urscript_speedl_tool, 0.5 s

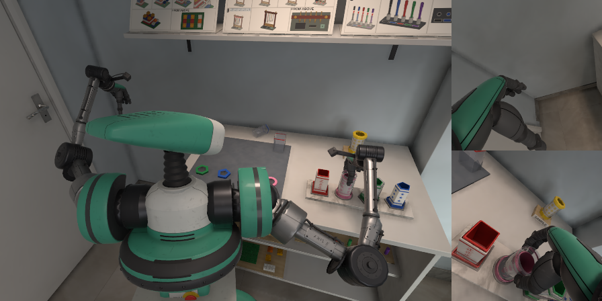R 439 677 722, 2 100 1, 31 -1 95, 46, tips 14 15 124, 24 76 125, 7 76 125, -10 43 56, -22 42 51. L -488 497 1047, 0 100 0, 1 0 -100, 96, tips 15 12 123, 21 -106 124, 4 -106 125, -13 -107 122, -28 -104 102. Base. Camera 784, -3 59 81, 100 5 0

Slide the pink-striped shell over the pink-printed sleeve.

speedl(in_tool([0.000, 0.001, 0.023, 0.00, 0.00, 0.00]), a=5) # right
rq_move(132) # right
set_thumb([-0.003, -0.048, 0.010]) # right
set_index([0.002, 0.025, 0.004]) # right
set_middle([0.000, 0.025, 0.006]) # right
set_ring([0.000, 0.000, 0.000]) # right
set_little([0.000, 0.000, 0.000]) # right
speedl(in_tool([0.000, 0.000, 0.000, 0.00, 0.00, 0.00]), a=5) # left
rq_move(0) # left
set_thumb([0.000, 0.000, 0.000]) # left
set_index([0.000, 0.000, 0.000]) # left
set_middle([0.000, 0.000, 0.000]) # left
set_ring([0.000, 0.000, 0.000]) # left
set_little([0.000, 0.000, 0.000]) # left
set_base([0.000, 0.000, 0.000])
